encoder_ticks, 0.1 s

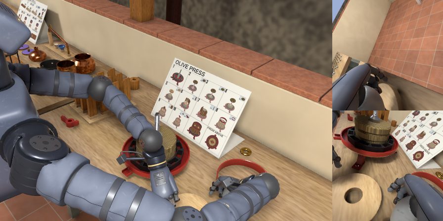R joints 68 56 -82 63 126 -74 -61, 532 -338 55, -31 15 -94, 44 90 0, 48, tips 15 3 125, 15 90 126, 7 44 75, -10 40 66, -21 39 59. L joints 74 -9 -96 79 81 -45 -33, 381 -261 55, 22 -10 -97, 43 90 1, 49, tips 15 -3 125, 15 -90 126, 6 -43 74, -10 -40 66, -21 -39 60. Torso joints 622. Base. Camera 4 -737 833, 50 66 -56, 81 -58 4
2826,2682,1120,2769,3483,1209,1352,48,15,3,125,15,90,126,7,44,75,-10,40,66,-21,39,59,2884,1945,953,2951,2974,1533,1669,49,15,-3,125,15,-90,126,6,-43,74,-10,-40,66,-21,-39,60,622,0,0,2048

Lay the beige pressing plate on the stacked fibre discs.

2821,2678,1120,2764,3482,1212,1348,44,15,7,125,15,86,126,7,44,75,-10,40,66,-21,39,59,2872,1946,957,2947,2966,1530,1663,44,15,-6,125,15,-86,126,6,-43,74,-10,-40,66,-21,-39,60,623,0,0,2048
